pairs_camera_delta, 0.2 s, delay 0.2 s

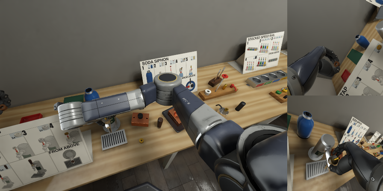R -174 108 585, 0 66 75, 34 -71 62, 37, tips 15 20 124, 24 73 125, 6 72 124, -10 42 56, -22 41 51. L -482 39 428, -21 42 88, -11 89 -45, 14, tips 15 -31 124, 24 -60 125, 7 -60 125, -10 -43 56, -22 -42 51. Base. Head -17 49. Camera 726, 0 -66 -75

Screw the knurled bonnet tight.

R: position x=+0 y=+0 z=+0 rotation rx=+0.0 ry=-9.2 rz=-10.7 grip=+2 thumb thumb_x=+1 thumb_y=-1 thumb_z=+0 index index_x=+0 index_y=+1 index_z=+0 middle middle_x=+1 middle_y=+2 middle_z=+0 ring ring_x=+0 ring_y=-1 ring_z=+7 little little_x=+1 little_y=-2 little_z=+6 | L: position x=+0 y=+0 z=+0 grip=-14 thumb thumb_x=+1 thumb_y=-10 thumb_z=-3 index index_x=-1 index_y=+6 index_z=-2 middle middle_x=+0 middle_y=+4 middle_z=-2 ring ring_x=+0 ring_y=+0 ring_z=+0 little little_x=+1 little_y=+1 little_z=+1 | base forward=+0 left=+0 turn_left=+0.0 | head pan=+0.1 tilt=-0.1
